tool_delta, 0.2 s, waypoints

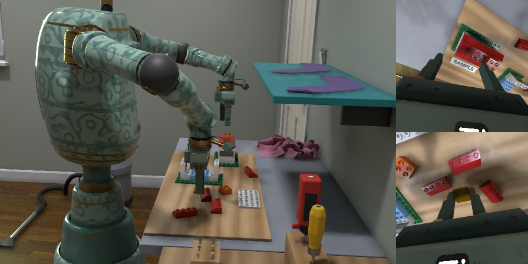R 17 484 1210, 1 100 -1, -11 0 -99, 31. L 116 392 1693, 0 100 1, 17 1 -98, 78. Base. Camera 551, 1 25 97, 100 -2 0

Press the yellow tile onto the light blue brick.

R491449499501500499469 L500500500 B500500500
